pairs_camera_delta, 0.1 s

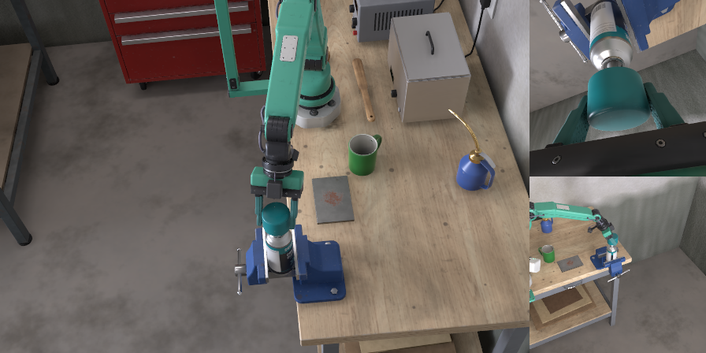R 26 101 1558, -2 91 41, 98 9 -16, 64. Camera 1564, -7 -60 -80

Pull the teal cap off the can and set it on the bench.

position x=+6 y=-2 z=+0 rotation rx=-0.1 ry=-0.3 rz=-0.4 grip=-14
